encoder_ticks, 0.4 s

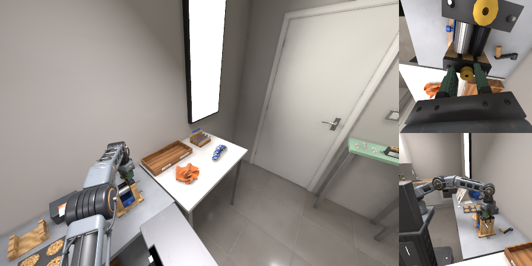R joints 110 60 43 0 78 40, -151 -588 186, 0 0 -100, 50 -87 0, 35. Torso joints 577. Base. Head -130 29. Camera -118 96 772, -56 -67 -49, -77 64 0
3296,2725,2532,2045,2934,2507,35,577,0,0,2048,571,2380

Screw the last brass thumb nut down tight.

3297,2728,2526,2045,2938,1901,35,577,0,0,2048,572,2380
